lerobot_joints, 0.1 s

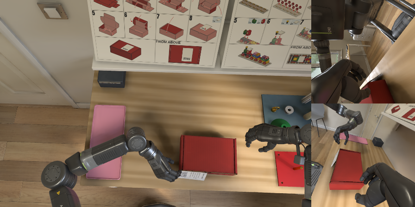R joints 86 39 -58 58 109 -96 -49, 563 -246 172, -26 9 -96, 26 97 2, 33, tips 15 21 125, 21 69 126, 4 68 126, -13 70 122, -27 75 109. L joints 72 43 -68 102 122 -72 -122, 419 45 101, 24 -62 -74, 92 39 -2, 28, tips 15 -25 125, 21 -68 125, 4 -69 125, -13 -69 122, -27 -70 109. Torso joints 208. Base. Camera 309 81 1163, 32 8 -94, 23 -97 -1
{"right_j1.pos": 86.1, "right_j2.pos": 39.1, "right_j3.pos": -58.0, "right_j4.pos": 57.9, "right_j5.pos": 109.4, "right_j6.pos": -96.1, "right_j7.pos": -48.7, "right_grip.pos": 34, "right_thumb_x.pos": 15.0, "right_thumb_y.pos": 21.0, "right_thumb_z.pos": 124.8, "right_index_x.pos": 20.8, "right_index_y.pos": 69.1, "right_index_z.pos": 125.7, "right_middle_x.pos": 3.9, "right_middle_y.pos": 68.3, "right_middle_z.pos": 125.8, "right_ring_x.pos": -12.7, "right_ring_y.pos": 69.9, "right_ring_z.pos": 121.9, "right_little_x.pos": -27.4, "right_little_y.pos": 74.8, "right_little_z.pos": 109.4, "left_j1.pos": 72.2, "left_j2.pos": 42.5, "left_j3.pos": -68.2, "left_j4.pos": 101.7, "left_j5.pos": 121.7, "left_j6.pos": -72.1, "left_j7.pos": -121.9, "left_grip.pos": 29, "left_thumb_x.pos": 14.8, "left_thumb_y.pos": -25.5, "left_thumb_z.pos": 124.6, "left_index_x.pos": 20.8, "left_index_y.pos": -68.4, "left_index_z.pos": 125.0, "left_middle_x.pos": 4.2, "left_middle_y.pos": -68.8, "left_middle_z.pos": 125.0, "left_ring_x.pos": -12.9, "left_ring_y.pos": -69.1, "left_ring_z.pos": 122.0, "left_little_x.pos": -27.4, "left_little_y.pos": -70.5, "left_little_z.pos": 109.5, "t1.pos": 207.9, "forward.pos": 0.0, "left.pos": 0.0, "turn_left.pos": 0.0}

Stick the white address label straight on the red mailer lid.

{"right_j1.pos": 86.4, "right_j2.pos": 38.8, "right_j3.pos": -58.2, "right_j4.pos": 57.0, "right_j5.pos": 109.3, "right_j6.pos": -96.5, "right_j7.pos": -49.1, "right_grip.pos": 23, "right_thumb_x.pos": 15.0, "right_thumb_y.pos": 27.0, "right_thumb_z.pos": 124.8, "right_index_x.pos": 20.8, "right_index_y.pos": 63.1, "right_index_z.pos": 125.7, "right_middle_x.pos": 3.9, "right_middle_y.pos": 62.3, "right_middle_z.pos": 125.8, "right_ring_x.pos": -12.7, "right_ring_y.pos": 63.9, "right_ring_z.pos": 121.9, "right_little_x.pos": -27.4, "right_little_y.pos": 70.8, "right_little_z.pos": 109.4, "left_j1.pos": 72.2, "left_j2.pos": 42.6, "left_j3.pos": -68.2, "left_j4.pos": 101.7, "left_j5.pos": 121.7, "left_j6.pos": -72.0, "left_j7.pos": -121.9, "left_grip.pos": 29, "left_thumb_x.pos": 15.2, "left_thumb_y.pos": -25.7, "left_thumb_z.pos": 124.5, "left_index_x.pos": 20.8, "left_index_y.pos": -68.5, "left_index_z.pos": 125.0, "left_middle_x.pos": 4.2, "left_middle_y.pos": -68.8, "left_middle_z.pos": 124.9, "left_ring_x.pos": -12.9, "left_ring_y.pos": -69.0, "left_ring_z.pos": 122.0, "left_little_x.pos": -27.4, "left_little_y.pos": -70.4, "left_little_z.pos": 109.5, "t1.pos": 207.8, "forward.pos": 0.0, "left.pos": -0.1, "turn_left.pos": 0.0}
